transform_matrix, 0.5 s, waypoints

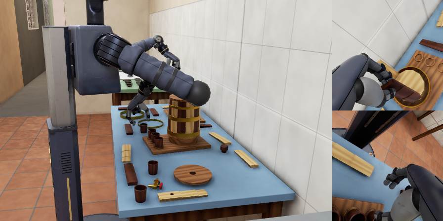R 236 -20 132, 32 5 -95, -85 45 -26, 54, tips 15 13 124, 24 81 125, 7 81 125, -10 40 66, -21 40 59. L 606 406 280, -1 -3 -100, -78 63 -1, 5, tips 15 -37 124, 23 -57 126, 7 -58 125, -10 -43 56, -22 -42 50. Base. Camera -213 -1278 559, 40 87 -27, 91 -41 2
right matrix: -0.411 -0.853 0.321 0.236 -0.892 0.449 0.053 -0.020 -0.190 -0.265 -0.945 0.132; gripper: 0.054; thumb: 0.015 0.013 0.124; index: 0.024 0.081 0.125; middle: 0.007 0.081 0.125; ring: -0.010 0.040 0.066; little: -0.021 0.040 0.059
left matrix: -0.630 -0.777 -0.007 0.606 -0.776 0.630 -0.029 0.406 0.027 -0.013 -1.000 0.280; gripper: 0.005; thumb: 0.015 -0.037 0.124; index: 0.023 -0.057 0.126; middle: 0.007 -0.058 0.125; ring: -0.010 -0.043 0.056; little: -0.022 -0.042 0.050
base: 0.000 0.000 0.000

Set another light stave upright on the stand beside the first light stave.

right matrix: -0.307 -0.949 0.065 0.156 -0.939 0.313 0.140 -0.056 -0.153 -0.018 -0.988 0.065; gripper: 0.053
left matrix: -0.662 -0.750 -0.006 0.607 -0.749 0.662 -0.014 0.423 0.014 -0.005 -1.000 0.253; gripper: 0.000; thumb: 0.018 -0.058 0.116; index: 0.021 -0.045 0.121; middle: 0.005 -0.049 0.121
